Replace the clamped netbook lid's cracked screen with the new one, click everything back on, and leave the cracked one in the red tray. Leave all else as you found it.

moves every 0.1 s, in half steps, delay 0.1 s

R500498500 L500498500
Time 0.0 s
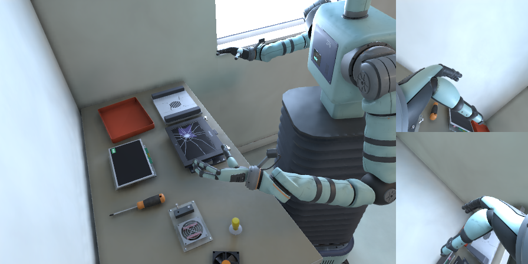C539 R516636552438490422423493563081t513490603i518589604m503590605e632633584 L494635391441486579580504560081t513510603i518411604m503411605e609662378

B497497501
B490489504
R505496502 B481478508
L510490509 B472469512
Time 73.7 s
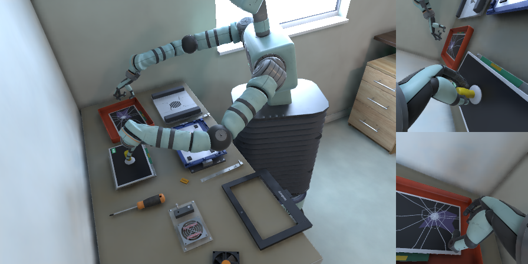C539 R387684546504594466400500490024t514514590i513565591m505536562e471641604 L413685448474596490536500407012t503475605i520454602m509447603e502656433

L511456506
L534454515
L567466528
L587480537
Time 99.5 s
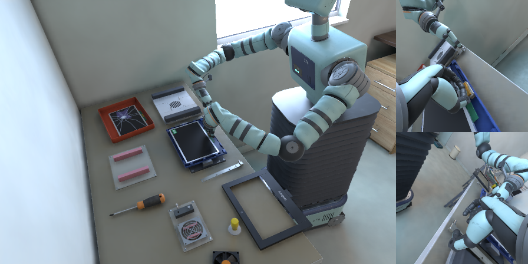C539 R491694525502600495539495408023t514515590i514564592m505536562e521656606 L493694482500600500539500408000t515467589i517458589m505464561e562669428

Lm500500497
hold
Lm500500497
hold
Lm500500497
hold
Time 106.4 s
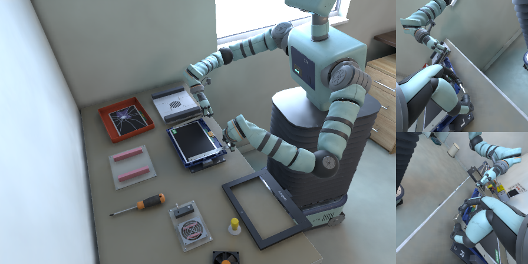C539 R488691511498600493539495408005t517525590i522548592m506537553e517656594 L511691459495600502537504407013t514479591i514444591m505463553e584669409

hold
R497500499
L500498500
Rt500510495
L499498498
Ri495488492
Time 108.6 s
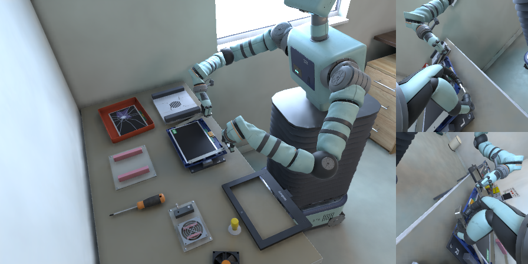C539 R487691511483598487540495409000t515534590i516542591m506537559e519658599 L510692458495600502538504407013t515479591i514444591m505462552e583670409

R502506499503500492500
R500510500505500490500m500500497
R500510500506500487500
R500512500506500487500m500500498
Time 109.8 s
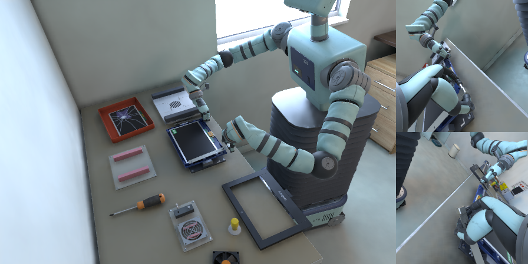C539 R487698511502600495539495408000t515534590i516542591m506538553e517658592 L510692458494600502538504407013t515479591i514444591m505462552e583670409

R503496501t500501499i500499499
R503496503m500500501
R502490510m500499504
R502486516
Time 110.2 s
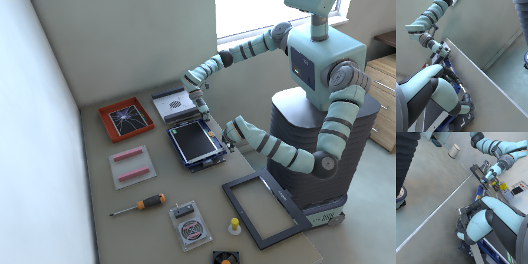C539 R487697511502600495539495408000t514533590i516542591m506538552e517658593 L510692458495600502538504407013t515479591i514444591m505462552e583670409

R504490520m500499504
R503496525
R501502525t501504498i501497498
R502506521t502508496i502493496
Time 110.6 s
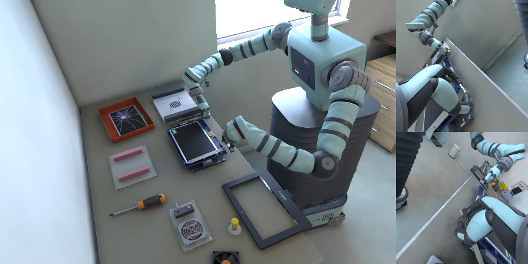C539 R487696515502600495539495408000t514533590i516542591m506537556e518657596 L510692458494600502538504407013t515479591i514444591m505462552e583670409

R501510514t502510494i502491494m500500499
R504514509m500500498
R504516505t502511494i502490494
R503516501m500500498
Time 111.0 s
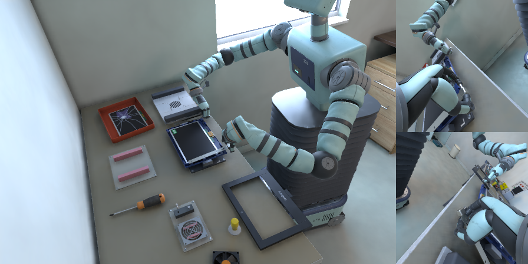C539 R487700518502600495539495408000t515534590i516542591m506537555e519659598 L510692458495600502538504407013t515479591i514444591m505462552e583670409

Rm500501498
hold
hold
R503496501500502500500t502510494i502491494
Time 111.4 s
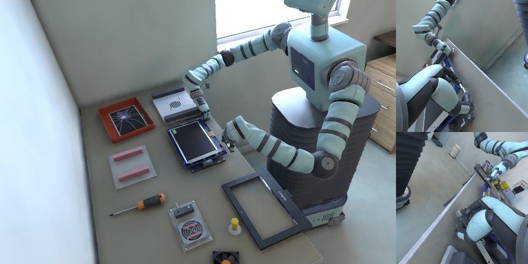C539 R487701518502600495539495408000t515534590i516542591m506538553e519660598 L510692458495600502538504407013t515479591i514444591m505462552e583670409

R503498501500504500500t500503497i500499497m500499502
R502498499500506500500t499491500i498512500m499500505
R502496499500508500500t499484501i497520501m499499505
R503496501500508500500t500486501e499494503
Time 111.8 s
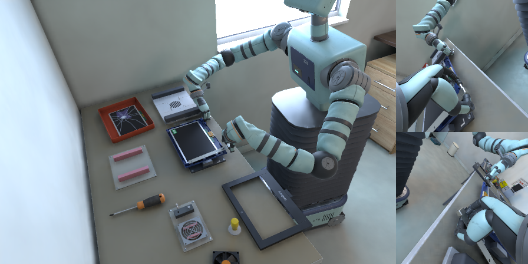C539 R487702518502600495535495407004t514528590i515551591m505537557e520660599 L510692458495600502538504407013t515479591i514444591m505462552e583670409

R503496501500506500500t500489502m500500502
R503496501500504500500t500493500m500500504
R503496501500504500500t500496500m500500504
hold
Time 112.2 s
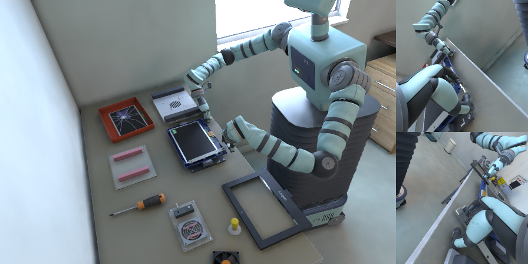C539 R488701518502600495532495405020t514517591i514562592m505537561e520659600 L510692458495600502538504407013t515479591i514444591m505462552e583670409

Rt500499500
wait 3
R505498496t500496500i500503500
R507498491t499496500
R508496488
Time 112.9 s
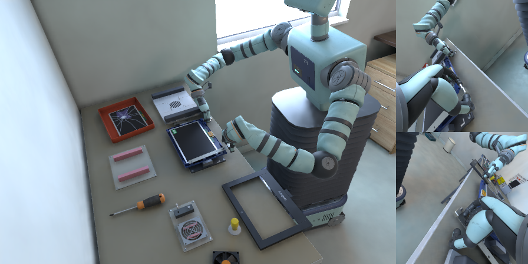C539 R488701517502600495531495405023t514515590i513563592m505537562e520659599 L510692458495600502538504407013t515479591i514444591m505462552e583670409

R508496488500502500500
R512498493500510500500
R515498500498518501500t501501500
R517498504498520501500t501501500
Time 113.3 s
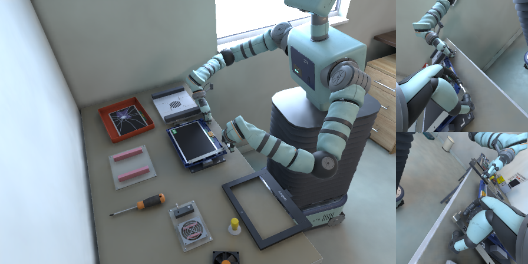C539 R490701515501600496526495404025t513513590i514565592m505537562e520660601 L510692458495600502537504407013t515479591i514444591m505462552e583670409

R514498503500520500500 Lt500489494i502510497
R512498502500516500500
R508498503500510500500
hold
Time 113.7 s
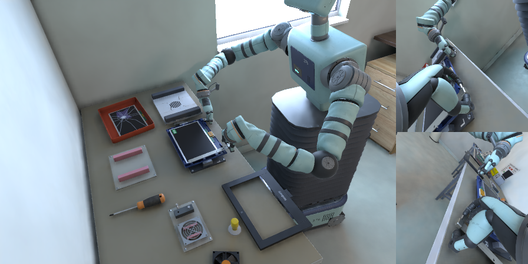C539 R492701516500600495513495401024t513514590i514565592m505537562e522660604 L510692458495600502538504407013t515478591i515444592m505462552e583670409

hold
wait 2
Rt500502501i500497500
Rt500504500i500495499
Ri500495499
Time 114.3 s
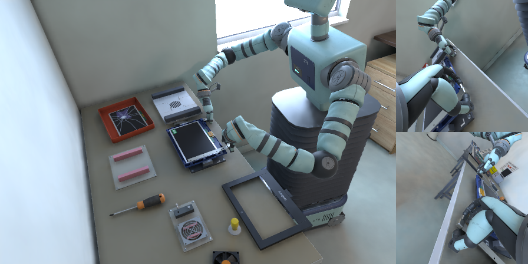C539 R492701516500600495513495401022t513515591i514562592m505537562e522660605 L510692458494600502538504407013t515478590i515443592m505462552e583670409

R502498499i501495500
Rt501502500i501495500
Rt501502500i501495500
Rt501503500i501495500
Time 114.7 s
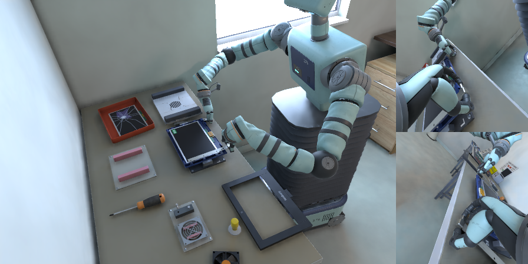C539 R492701516501600495513495401015t514519590i515556591m505537562e522660604 L510692458495600502538504407013t515478590i515443592m505462552e583670409

Rt500504500i500495500
Rt500504500i500495500
Rt500504500i500495500
Rt501504500i501495500
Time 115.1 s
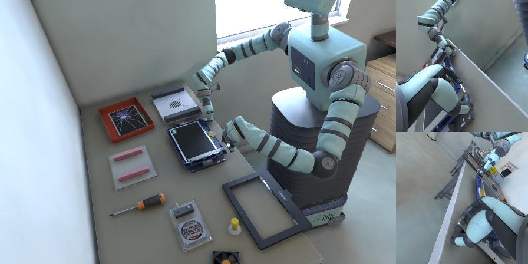C539 R492701516501600495513495401009t514522590i515551592m505537562e522660604 L510692458495600502538504407013t515478590i515443592m505462552e583670409

Rt501504500i501495500
Rt500501500i500498499
Rt500504498i501495497m500500498
Rt501509496i502491494m500500497
Rt501510495
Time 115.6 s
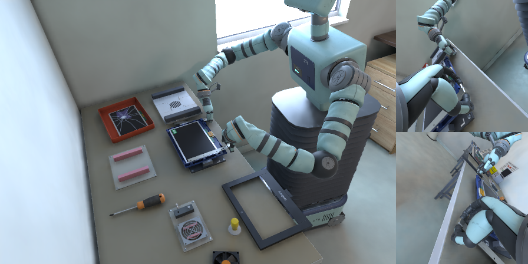C539 R492701516501600495513495401006t515525590i516549592m505537561e522660604 L510692458495600502538504407013t515478590i515443592m505462552e583670409

Rt501511495i502489494m500500497
hold
R503496503i499489494m500500497
R504494505500498500500i495489493 Lt501490496i501511495
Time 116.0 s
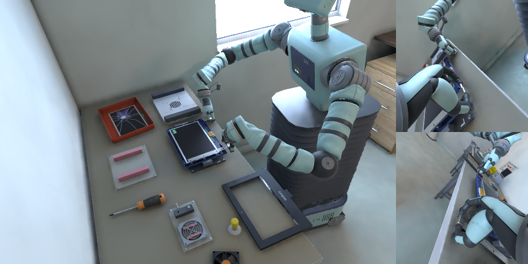C539 R492701516501600495512495401005t515525591i523548592m505537558e522660605 L510692458495600502538504407013t515478590i515443592m505462552e583670409

R503492507500494500500
R500488511500492500500t502511495m500500498
R499486513500490500500
R501484513500492500500
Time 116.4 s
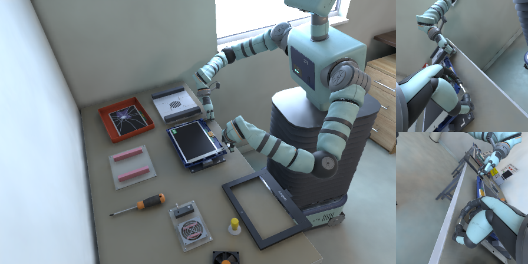C539 R492700518501600495517495402005t513526591i518549592m505537555e522659606 L510692458495600502538504407013t515479591i514444592m505462552e583670409

R501484508500494500500t503511495m500501498
R501490504
hold
hold
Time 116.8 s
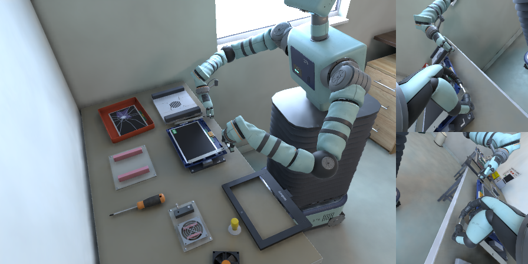C539 R492698519501600495520495402005t514525591i517549592m505538554e521658606 L510692458495600502538504407013t515479591i514444592m505462552e583670409

R503496501
R503494501
R501478502
R500464500
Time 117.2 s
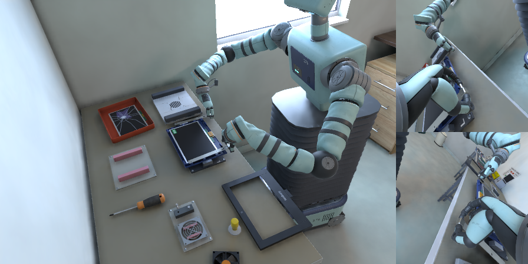C539 R492697519501600495520495402005t514525591i517549592m505538553e521657606 L510692458495600502538504407013t515479591i514444592m505462552e583670409

R498460494499496503500
R494462485499492503500t503511494
R487478473500484504500
R482494464498480507500
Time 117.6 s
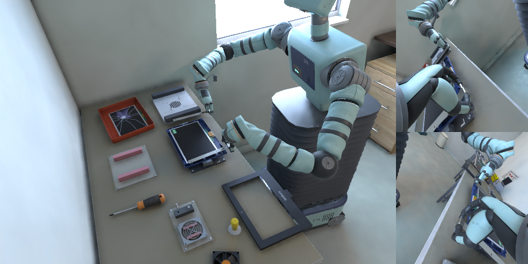C539 R491690517500600495525495403005t515525591i517549592m505538553e518654602 L510692458494600502538504407013t515479591i514444592m505462552e583670409

R484506470498484507500
R490512480500488504500
R496508491499494503500
hold
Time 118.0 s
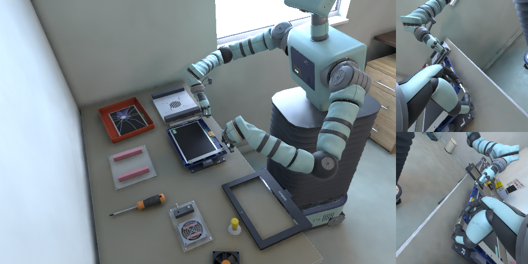C539 R487692511497600494536495407005t515525591i517549592m505538553e517655595 L510692458495600502538504407013t515479591i514444592m505462552e583670409

hold
hold
R501504504499498503500 L501502502494500502500
R501512504497496503500t504511495 L501508502491500506500e498512507
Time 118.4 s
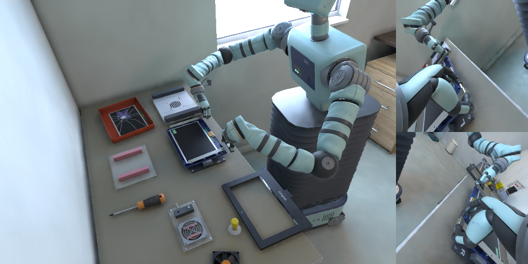C539 R487692511497600494536495407005t515525591i517549592m505538553e517656595 L510692458494600502538504407013t515479591i514444592m505462552e583670409

R501510502 L503508503490500506500e499514509
R501506502498500501500 L503508503490500506500
L503506501
L503504501
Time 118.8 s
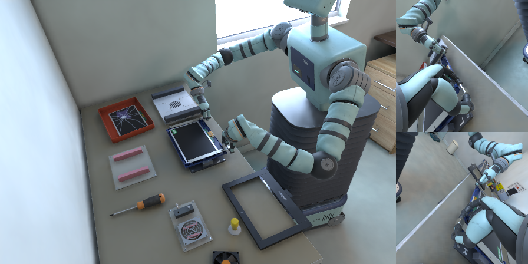C539 R487695511495600492538494408006t515525591i517549592m505538553e517657596 L510694458490599495537499407013t515479591i514444592m505462552e584672410

hold
L501498502
hold
hold
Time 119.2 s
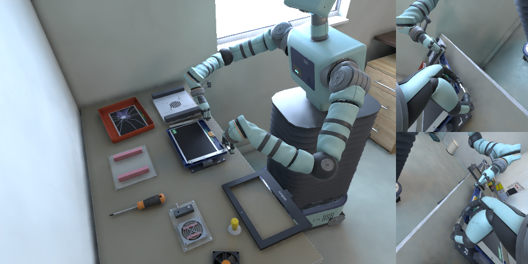C539 R487695511495600492538494408006t516525591i517549592m505538553e518657596 L510695458490599494537499407013t515479591i514444592m505462552e584672411

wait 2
L503496501
R503498501 L505496502
hold
L503496501
hold
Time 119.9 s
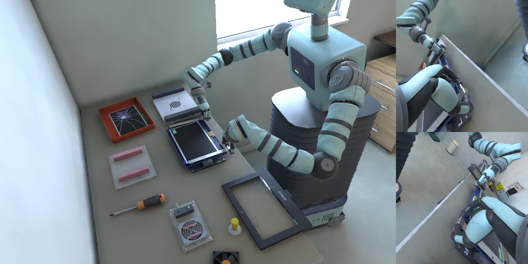C539 R487695511495600492538494408006t517525591i517549592m505538553e518657596 L510695458490599495537499407013t515479591i514444592m505462552e584672410

R503496501
R503494501
R503492501
R502490499502498499500
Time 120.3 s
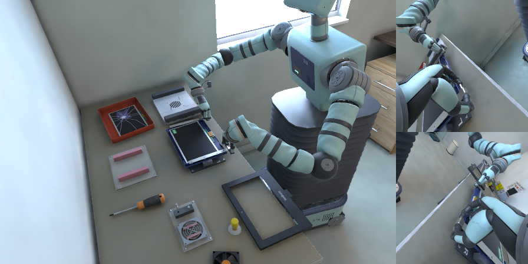C539 R487695511495600492538494408006t517525591i517549592m505538553e518657596 L510695458490599495537499407013t515479591i514444592m505462552e584672410

R502490499503494497500
R502492499504492494500
hold
hold
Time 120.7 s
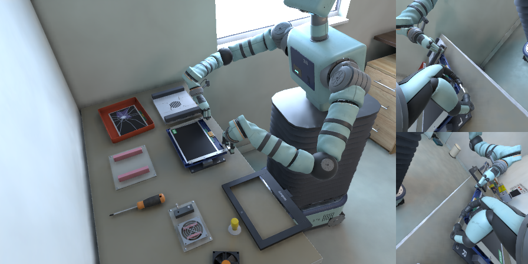C539 R487694510499600494541495409006t517525591i517549592m505538553e516656594 L510695458490599495537499407013t515479591i514444592m505462552e584672410

hold
R501498502
R501502502
R503504501
R503502501
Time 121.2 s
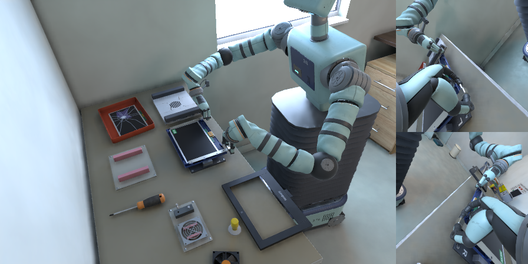C539 R487695511499600494541495409006t517525591i517549592m505538553e517656593 L510695458490599495537499407013t515479591i514444592m505462552e584672410

R503500501
hold
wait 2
Rt501506498i500494497 Lt500495498i501506498
Rt499500500i500499500 Lt499500500i500501500
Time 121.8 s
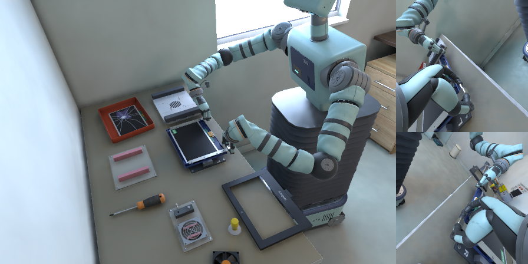C539 R487695510499600494541495409006t517525591i517549592m505538553e517656593 L510695458490599495537499407013t515479591i514444592m505462552e584672410

Rt500499500i500501500 Lt500501500i500499500
Rt500498500i500502500 Lt500502500i500498500
Rt500497499i500502499 Lt500503500
Rt500497500i500503500 Lt500503500i500498500
